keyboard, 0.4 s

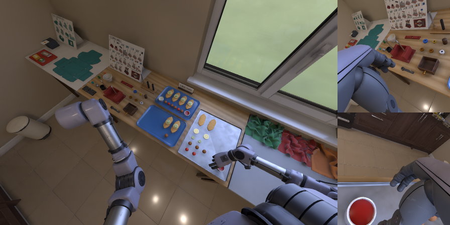R 332 847 63, 0 100 0, -94 0 -35, 66, tips 15 6 124, 24 88 126, 5 87 125, -11 40 66, -27 37 59. L -340 523 270, 0 100 0, 42 0 -91, 96, tips 15 12 123, 26 -105 124, 5 -106 125, -16 -106 122, -40 -102 103. Base. Camera 913, 0 88 48, 100 0 0

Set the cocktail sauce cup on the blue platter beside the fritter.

R> d31 f4 s18
